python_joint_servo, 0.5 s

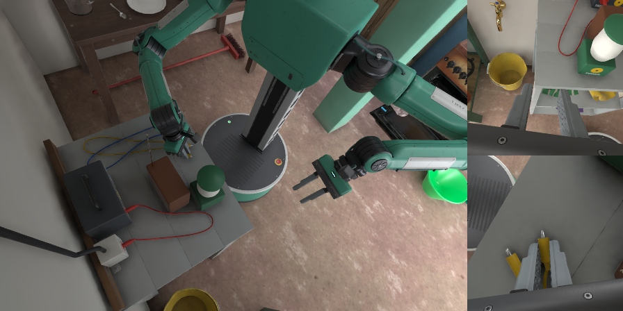R joints 42 27 -56 103 -114 92 -54, 500 -52 15, -14 31 -94, 91 40 0, 12. L joints 72 97 -75 144 -114 46 32, 446 332 239, 64 -29 -71, -42 -91 0, 31. Torso joints 690. Base. Camera 833 242 923, -44 -16 -88, -63 76 18
right.servo_j([0.732, 0.477, -0.984, 1.803, -1.983, 1.599, -0.935])
right.gripper.move(0.012)
left.servo_j([1.251, 1.688, -1.317, 2.507, -1.987, 0.802, 0.565])
left.gripper.move(0.031)
torso.move(0.690)
base.move(0.000, 0.000, 0.000)

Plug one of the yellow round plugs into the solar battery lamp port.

right.servo_j([0.722, 0.527, -0.899, 1.828, -1.928, 1.617, -0.727])
right.gripper.move(0.000)
